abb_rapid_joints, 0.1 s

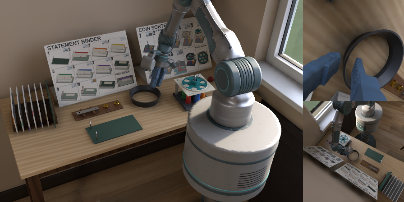R joints 0 60 90 28 46 -53, 579 80 52, -20 34 -92, -46 79 39, 24. Torso joints 248. Base. Camera -826 689 1076, 74 -32 -59, -37 -93 3
MoveAbsJ [0.4,59.7,89.8,27.8,46.2,-53.0], vmax, fine, tool0;
g_MoveTo 23.8;
Set_torso [248.3];
Set_base [0.0,0.0,0.0];

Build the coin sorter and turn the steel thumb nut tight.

MoveAbsJ [0.5,61.5,89.0,28.3,45.2,-53.8], vmax, fine, tool0;
Set_base [0.1,-0.1,0.0];
